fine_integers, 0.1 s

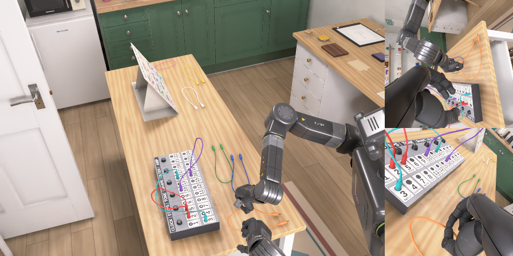R 505 -28 99, 7 0 -100, 51 -86 3, 0, tips 17 40 107, 19 52 108, 6 45 63, -10 43 56, -22 42 51. L 506 230 272, 56 -32 -76, 50 87 0, 24, tips 15 -27 124, 24 -66 125, 6 -66 125, -10 -41 66, -22 -39 60. Base. Camera 535 861 1213, 11 -77 -63, -99 -9 -6
50496,-2790,9877,30159,8233,1065,0,1723,3995,10716,1897,5207,10847,614,4513,6272,-1044,4306,5572,-2204,4198,5085,50599,22999,27226,6370,23678,-2334,2394,1534,-2743,12426,2360,-6643,12527,642,-6632,12550,-966,-4064,6578,-2156,-3864,5992,0,0,0

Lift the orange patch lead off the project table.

48163,-3033,14254,29908,8180,935,0,2130,6190,9089,2412,3278,9228,611,4437,6337,-1067,4338,5558,-2160,4195,5076,50599,23101,27098,6361,23688,-2333,2411,1534,-2756,12425,2350,-6656,12556,648,-6674,12561,-967,-4069,6585,-2131,-3911,5953,2,6,-1
